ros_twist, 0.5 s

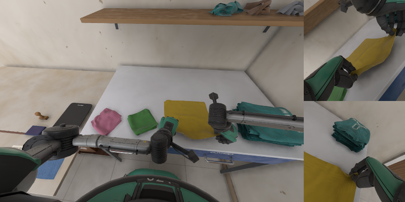R 342 -281 872, 12 4 -99, -6 -100 -5, 0, tips 17 49 121, 25 53 125, 4 54 126, -12 48 121, -27 50 110. L 335 -64 872, 23 -8 -97, -92 30 -25, 0, tips 15 -47 121, 19 -56 125, 4 -54 124, -12 -51 122, -27 -53 110. Base. Head 6 46. Camera 109 8 1353, 64 7 -76, 10 -99 -1

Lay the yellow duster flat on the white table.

right_twist: {linear: {x: -0.031, y: -0.012, z: -0.015}, angular: {x: 0.16, y: 0.09, z: 0.12}}
right_gripper: {position: 0.000}
right_thumb: {thumb_x: 0.000, thumb_y: 0.000, thumb_z: 0.000}
right_index: {index_x: 0.000, index_y: 0.000, index_z: 0.000}
right_middle: {middle_x: 0.000, middle_y: 0.000, middle_z: 0.000}
right_ring: {ring_x: 0.000, ring_y: 0.000, ring_z: 0.000}
right_little: {little_x: 0.000, little_y: 0.000, little_z: 0.000}
left_twist: {linear: {x: -0.032, y: -0.012, z: -0.016}, angular: {x: -0.02, y: -0.02, z: 0.00}}
left_gripper: {position: 0.000}
left_thumb: {thumb_x: 0.000, thumb_y: 0.000, thumb_z: 0.000}
left_index: {index_x: 0.000, index_y: 0.000, index_z: 0.000}
left_middle: {middle_x: 0.000, middle_y: 0.000, middle_z: 0.000}
left_ring: {ring_x: 0.000, ring_y: 0.000, ring_z: 0.000}
left_little: {little_x: 0.000, little_y: 0.000, little_z: 0.000}
cmd_vel: {linear: {x: 0.000, y: 0.000}, angular: {z: 0.000}}
head: {pan: 0.00, tilt: 0.00}
